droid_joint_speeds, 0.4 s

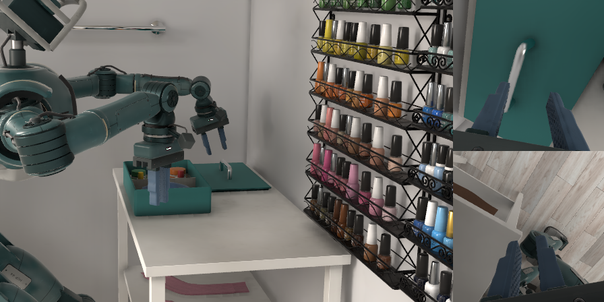R joints 106 84 -91 129 -80 100 -90, 318 -340 872, 0 0 -100, -70 -71 0, 18. L joints 92 53 -94 67 80 -74 -69, 606 444 809, 28 14 -95, -95 -8 -30, 42. Torso joints 234. Base. Camera 129 -1768 1273, 22 95 -20, 98 -22 2

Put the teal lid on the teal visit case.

[0.00, 0.00, 0.00, 0.00, 0.00, 0.00, 0.00, 0.84, -0.12, -0.19, 0.05, -0.53, 0.10, 0.17, -0.47, 0.62, 0.000, 0.000, 0.000, 0.000]
